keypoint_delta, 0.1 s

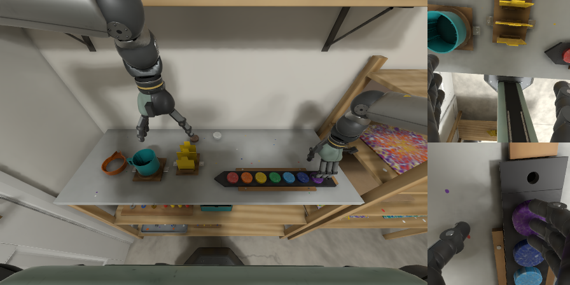R 443 530 347, 0 100 -2, 0 -2 -100, 69, tips 0 -43 145, 23 42 146, 0 43 146, -23 42 146. L -149 312 330, 0 100 0, 100 0 0, 126, tips 0 76 145, 23 -74 147, 0 -74 147, -23 -74 147. Base. Camera 568, 0 73 68, 100 0 0

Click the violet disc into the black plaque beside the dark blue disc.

R500513497500498501499501510t500500499i500501501m500498501r500500501 L501500502500501500500501500 B500500500
